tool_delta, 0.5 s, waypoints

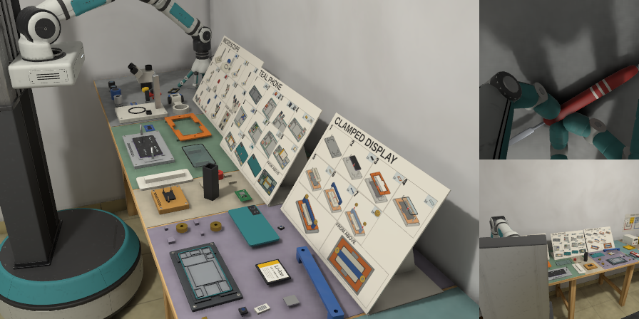R -168 744 2130, 0 100 0, 0 0 -100, 8, tips 0 -12 131, 112 -37 130, 7 10 132, -7 10 132, -112 -37 130. Base. Camera 747, 0 46 89, 100 1 0

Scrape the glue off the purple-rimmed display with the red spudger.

R499500461500500499492t500515487i488504510m491488488r509488488l512504510 B500501500
